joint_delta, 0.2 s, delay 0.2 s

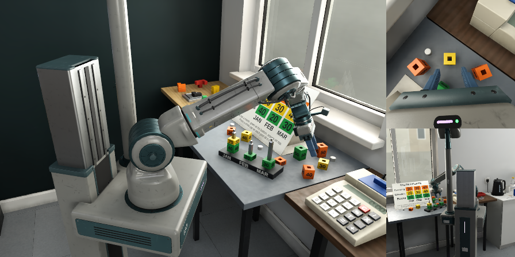R joints -25 63 47 77 -78 64 -75, 544 465 829, 44 -8 -89, -18 -98 0, 52. Torso joints 482. Base. Camera 342 -651 1414, -22 87 -43, 97 25 0

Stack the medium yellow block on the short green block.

R479539481421505512495500 B500500500
